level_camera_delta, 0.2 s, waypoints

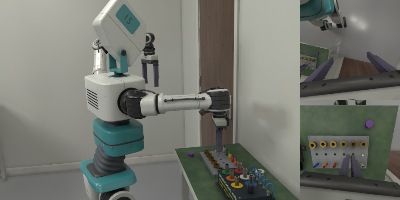R 311 594 1386, 0 100 0, 5 0 100, 8. L -12 309 1733, 0 100 0, -46 0 89, 128. Base. Camera 652, -1 23 97, 100 5 0

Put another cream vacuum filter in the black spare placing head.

R505481459500500500498 L500500500 B500500500
